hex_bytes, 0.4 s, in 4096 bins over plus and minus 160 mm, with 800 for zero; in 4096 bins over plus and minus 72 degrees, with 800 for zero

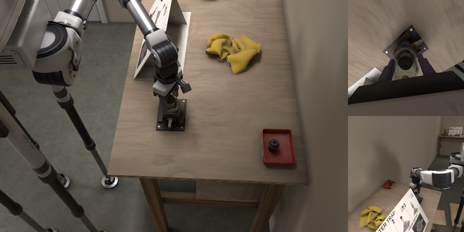R -78 986 751, 0 100 -1, -52 -1 -85, 60. Base. Camera 1880, -5 82 57, 100 7 0

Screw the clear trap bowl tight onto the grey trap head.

800802800806802307750800800800
